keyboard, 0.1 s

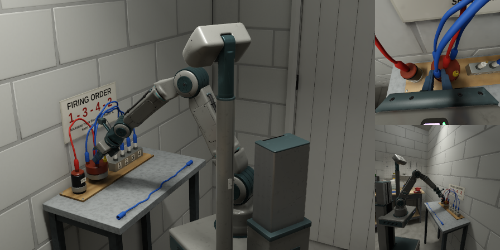R -379 723 1667, -58 73 35, 51 -1 86, 17. Base. Camera 850, -1 33 94, 100 2 0

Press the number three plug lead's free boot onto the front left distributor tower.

> x17
